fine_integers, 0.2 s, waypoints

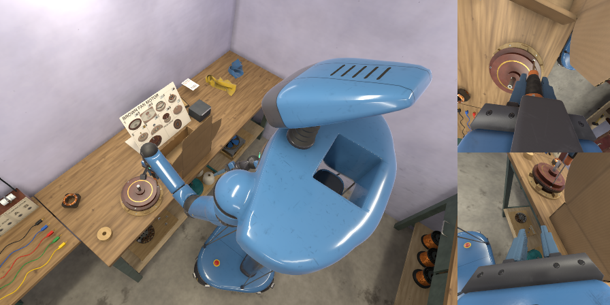R 319 -89 128, 56 63 -55, 81 -26 52, 30. L 561 138 202, 2 0 -100, -99 -16 -2, 30. Base. Camera -8 502 1380, 25 -51 -83, -80 -58 11
31851,-8868,12795,-19518,-18581,-14529,3017,56134,13803,20155,-23892,20257,-231,3031,0,0,0

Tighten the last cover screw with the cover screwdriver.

31968,-8894,12838,-19497,-18700,-14568,3017,56211,13737,19730,-11837,28887,-185,0,-14,34,0
